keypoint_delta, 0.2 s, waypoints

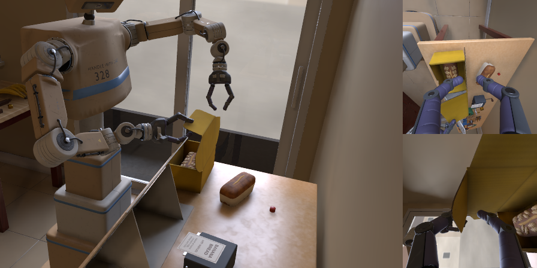R 1 542 1196, 92 3 40, -3 100 1, 35, tips 0 -30 145, 0 22 147. L 120 519 1382, 8 92 -39, 96 -18 -22, 25, tips 0 21 145, 0 -21 146. Base. Camera 1628, 4 42 90, 100 -8 0

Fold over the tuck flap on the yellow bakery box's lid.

R484467498506538497489527502t500504500i500500500 L501500500504499497495501500t500502500i500498501 B500500500
